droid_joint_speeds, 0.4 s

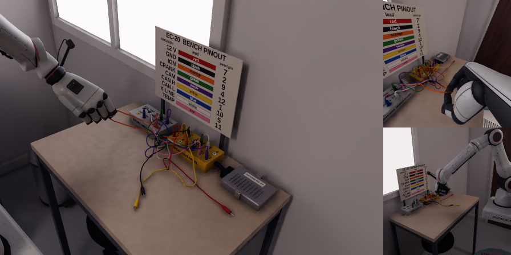R joints -42 19 111 151 -78 5, 578 210 186, 45 4 -89, 10 -99 1, 0, tips 23 60 154, 27 74 157, 10 64 89, -14 61 79, -31 59 72. Torso joints 582. Base. Camera 57 -570 778, 65 51 -57, 65 -76 6

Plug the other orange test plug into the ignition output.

[-0.04, -0.04, 0.07, 0.01, 0.00, 0.05, 1.00, 0.000, 0.000, 0.000, 0.000, 0.000, 0.000, 0.000, 0.000, 0.000, 0.000, 0.000, 0.000, 0.000, 0.000, 0.000, 0.000, 0.000, 0.000, 0.000]
